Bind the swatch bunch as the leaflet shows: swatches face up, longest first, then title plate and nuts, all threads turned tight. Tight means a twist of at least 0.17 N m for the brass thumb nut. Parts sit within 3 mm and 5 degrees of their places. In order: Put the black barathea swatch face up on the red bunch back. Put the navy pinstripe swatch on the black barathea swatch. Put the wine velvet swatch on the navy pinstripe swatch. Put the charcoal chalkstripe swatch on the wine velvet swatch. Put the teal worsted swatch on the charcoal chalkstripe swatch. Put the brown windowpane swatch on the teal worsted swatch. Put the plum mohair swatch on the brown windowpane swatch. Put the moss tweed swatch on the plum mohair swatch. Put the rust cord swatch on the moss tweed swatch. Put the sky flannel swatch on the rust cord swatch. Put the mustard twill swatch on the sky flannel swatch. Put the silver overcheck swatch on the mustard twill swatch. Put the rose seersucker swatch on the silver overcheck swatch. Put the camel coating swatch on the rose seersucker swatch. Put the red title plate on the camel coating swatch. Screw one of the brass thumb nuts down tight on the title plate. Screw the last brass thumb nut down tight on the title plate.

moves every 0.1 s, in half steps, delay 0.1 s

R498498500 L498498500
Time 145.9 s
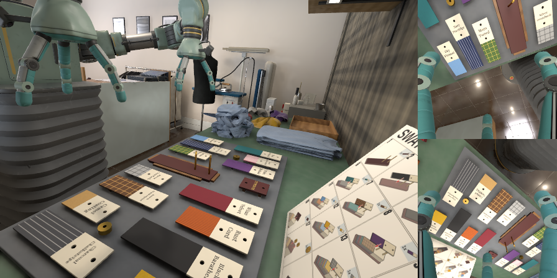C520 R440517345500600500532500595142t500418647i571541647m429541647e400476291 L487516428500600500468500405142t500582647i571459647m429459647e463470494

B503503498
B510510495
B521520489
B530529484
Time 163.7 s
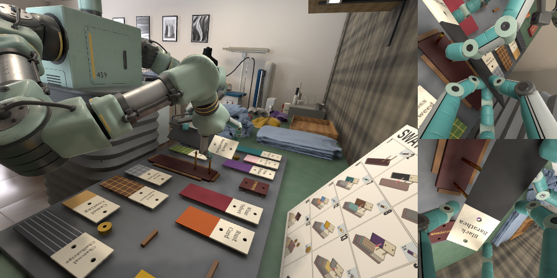C520 R513549385527574561538433565091t500446647i546527646m454527647e438529319 L489547400467567433470426440000t500510647i505495646m494496646e513525507

Rt500504500i496498500m503498500
Rt500512500i489494500m510494500
Rt500512500m510494500
Rt500512500i490494500m510494500
Rt500501500i500499500m501498500
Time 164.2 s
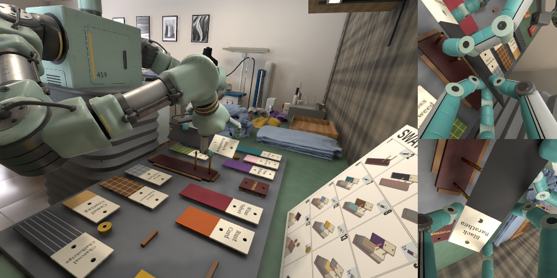C520 R513549385527574561538433565076t500453647i538523647m460524647e438529319 L489547400467567433470425440000t500510647i505495646m494496646e513525507

Rt500504499i497496499m504495499
Ri497497499m503496499
Rt500507499i495496499m505496499
hold
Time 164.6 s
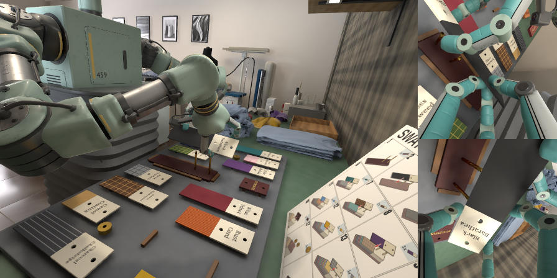C520 R513549385527574561538433565073t500453647i536522646m463523647e438529319 L489547400467567433470426440000t500510647i505495646m494496646e513525507

hold
hold
Lt500490495i488509492m512507493
Lt500496499i496503498m504503498
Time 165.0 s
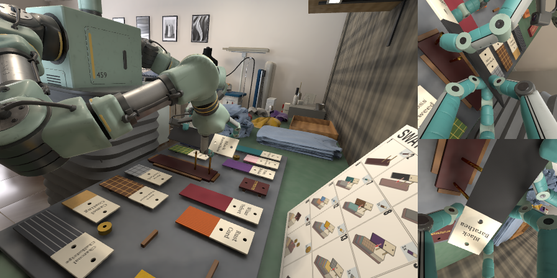C520 R513549385527574561537433565071t500453647i535522646m464523646e438529319 L489547400467567433470426440000t500510647i505496646m494496646e513525507

Lt500501500i501500500m499500500
Lt500502500i502499500m498499500
Lt500503499i503498499m497498499
Lt500503499i504498499m497498499
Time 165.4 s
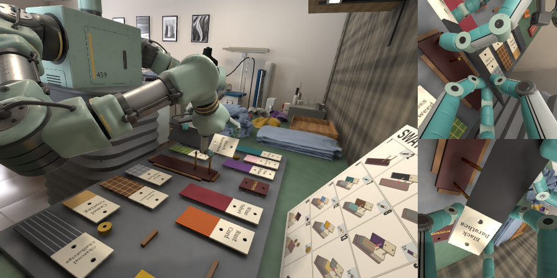C520 R513549385527574561537433565070t500454647i534522646m465523646e438529319 L489547400467567433470425440005t500513647i507495647m492495647e513525507

Lt500512499i513493500m489494500
Rt500508499i497496499m503496499 Lt500518500i519490501m483491501
Rt500506499i496497499m504497499 Lt500524500i523488501m477488501
Rt500505500i496497500m504497500 Lt500526500i525487500m475486500
